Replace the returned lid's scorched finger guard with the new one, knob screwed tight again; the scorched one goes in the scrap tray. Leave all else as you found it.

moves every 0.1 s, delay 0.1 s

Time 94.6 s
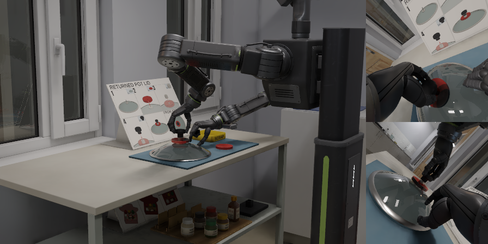C511 R514616763452585478423447464019t512517604i513561606m505536563r492534556l482533550e613567816 L499600744503600501600497491034t511483604i518436605m503435605r490441602l477439592e494518682

L498498499498425503500e536474565
Rt502497501 L498498499498437502500e528487547
L499498499499455502500e519494530
L499499499499474501500
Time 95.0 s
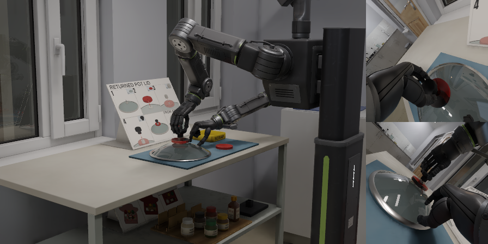C511 R514616763452585478423447464017t513519604i513561606m505536563r492534556l482533550e613567816 L499600744501600501575499566034t512483604i518436605m503436605r490441602l477439592e505507704

hold
hold
Lt504483496i499511498
hold
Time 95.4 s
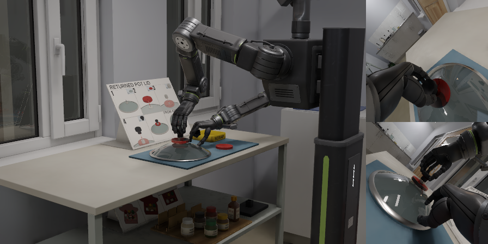C511 R514616763452585478423447464017t513519604i513561606m505536563r492534556l482533550e614567816 L499600744500600500558500581034t512483604i518436605m503435605r490441602l477439592e507507708

Lt504484496i499510498
Rt501496501 Lt502492499i500505500m500502500
Lt499500500i501500500m500499500
L500500499500501500500t500501500i500499500r500499500l500499500
L500500499500503500500t500501500i500498500m500498500r500498500l500498500
